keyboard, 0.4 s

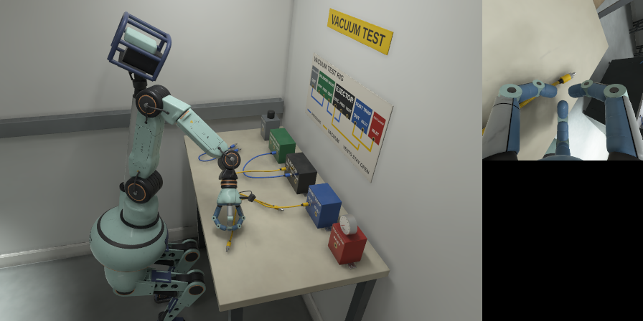R -23 870 869, 2 75 -67, -82 -36 -44, 21, tips 0 -18 133, 16 9 133, -16 10 132. Base. Camera 911, 1 55 84, 100 -2 0

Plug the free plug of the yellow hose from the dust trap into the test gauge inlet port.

> f7 s2 e2 l1
